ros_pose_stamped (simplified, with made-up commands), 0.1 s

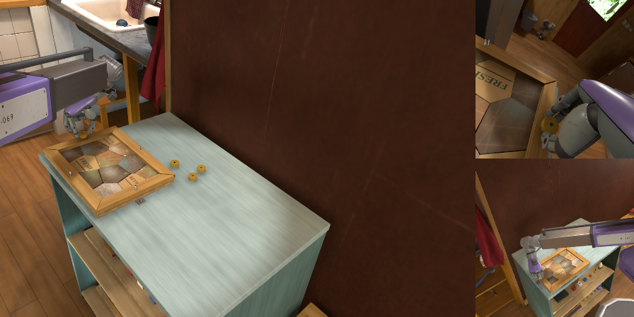R 372 567 51, 0 -1 -100, -100 3 0, 23, tips 15 26 122, 24 63 123, 6 64 123, -8 31 77, -18 32 70. Base. Camera 252 -518 719, 46 67 -58, 86 -50 10
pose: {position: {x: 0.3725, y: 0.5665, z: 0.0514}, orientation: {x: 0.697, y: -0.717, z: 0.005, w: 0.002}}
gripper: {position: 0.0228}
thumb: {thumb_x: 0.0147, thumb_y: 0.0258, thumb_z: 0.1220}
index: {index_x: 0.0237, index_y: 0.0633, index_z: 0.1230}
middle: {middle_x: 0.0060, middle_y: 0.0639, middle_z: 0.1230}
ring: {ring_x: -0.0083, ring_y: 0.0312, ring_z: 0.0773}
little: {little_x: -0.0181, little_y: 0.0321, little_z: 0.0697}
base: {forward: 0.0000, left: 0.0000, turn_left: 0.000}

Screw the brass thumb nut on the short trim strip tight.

pose: {position: {x: 0.3720, y: 0.5668, z: 0.0513}, orientation: {x: 0.463, y: -0.886, z: 0.002, w: -0.001}}
gripper: {position: 0.0066}
thumb: {thumb_x: 0.0167, thumb_y: 0.0386, thumb_z: 0.1185}
index: {index_x: 0.0229, index_y: 0.0570, index_z: 0.1215}
middle: {middle_x: 0.0060, middle_y: 0.0568, middle_z: 0.1204}
ring: {ring_x: -0.0083, ring_y: 0.0305, ring_z: 0.0739}
little: {little_x: -0.0168, little_y: 0.0312, little_z: 0.0662}
base: {forward: 0.0000, left: 0.0001, turn_left: 0.000}
